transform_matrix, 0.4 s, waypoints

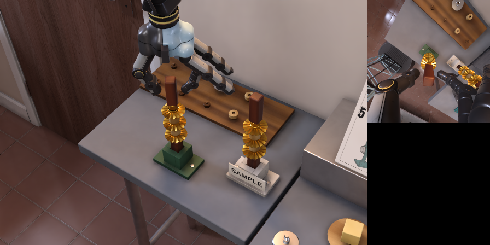R 535 -236 1119, 0 0 -100, 67 -74 0, 42, tips 0 -34 176, 30 124 157, 0 31 178, -30 124 157. Camera -74 -903 1952, 48 50 -73, 68 -73 -6
matrix: 0.741 0.672 0.000 0.535 0.672 -0.741 0.005 -0.236 0.003 -0.004 -1.000 1.119; gripper: 0.042; thumb: 0.000 -0.034 0.176; index: 0.030 0.124 0.157; middle: 0.000 0.031 0.178; ring: -0.030 0.124 0.157

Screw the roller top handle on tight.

matrix: 0.088 0.996 -0.002 0.535 0.996 -0.088 0.011 -0.235 0.011 -0.003 -1.000 1.119; middle: 0.000 0.032 0.178; ring: -0.030 0.124 0.158
